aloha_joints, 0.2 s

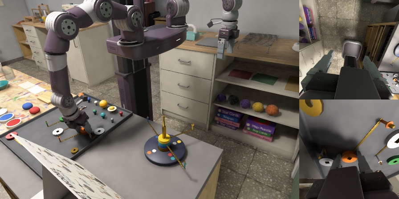R joints 90 69 21 81 -18 28 -10, 25 -512 22, -14 29 -95, -89 -45 0, 47. L joints -12 14 28 106 0 31 12, 396 118 283, 0 0 -100, 0 -100 0, 94. Torso joints 828. Base. Camera 784 -838 621, -60 62 -51, 74 67 -6
[-0.203, 0.251, 0.488, 1.854, 0.001, 0.549, 0.202, 1.00, 1.578, 1.202, 0.363, 1.408, -0.317, 0.485, -0.167, 0.50, 0.828, 0.000, 0.000, 0.000]

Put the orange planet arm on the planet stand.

[-0.202, 0.252, 0.488, 1.854, 0.001, 0.549, 0.202, 1.00, 1.569, 1.191, 0.364, 1.417, -0.311, 0.485, -0.164, 0.40, 0.828, 0.000, 0.000, 0.000]
